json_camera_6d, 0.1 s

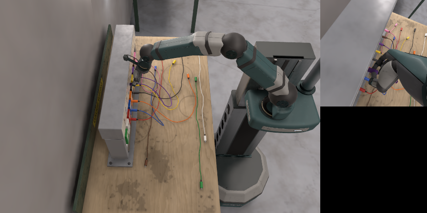R -135 -103 1352, -40 85 36, 10 -35 93, 0, tips 13 36 105, 18 58 109, 7 45 63. Base. Camera 1340, 0 -54 -84
{"arm": {"position": [-0.135, -0.103, 1.352], "rotation": [-0.913, -0.404, -0.056, 0.097, -0.349, 0.932], "gripper": 0.000, "thumb": [0.013, 0.036, 0.105], "index": [0.018, 0.058, 0.109], "middle": [0.007, 0.045, 0.063]}, "base": [0.000, 0.000, 0.000]}

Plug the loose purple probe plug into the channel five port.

{"arm": {"position": [-0.142, -0.103, 1.350], "rotation": [-0.892, -0.440, -0.102, 0.068, -0.354, 0.933], "gripper": 0.000, "thumb": [0.020, 0.057, 0.091], "index": [0.024, 0.035, 0.092], "middle": [0.007, 0.045, 0.063]}, "base": [0.000, 0.000, 0.000]}
